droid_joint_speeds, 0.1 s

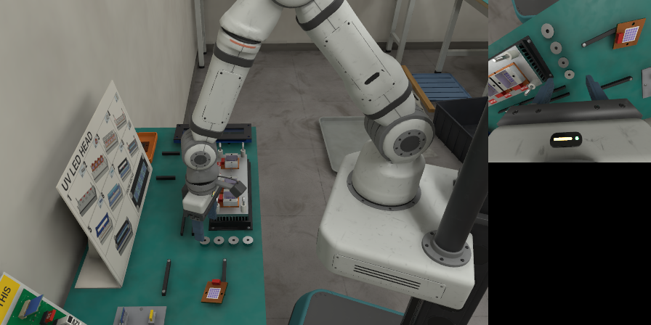R joints -28 32 127 -2 21 28, 427 191 872, 1 -1 -100, -3 100 -1, 63. Torso joints 541. Base. Camera 86 811 1600, 29 -74 -61, -93 -36 -1

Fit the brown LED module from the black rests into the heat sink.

[-0.72, 0.03, -0.08, -0.06, 0.09, 0.91, 0.42, 0.000, 0.000, 0.000, 0.00]
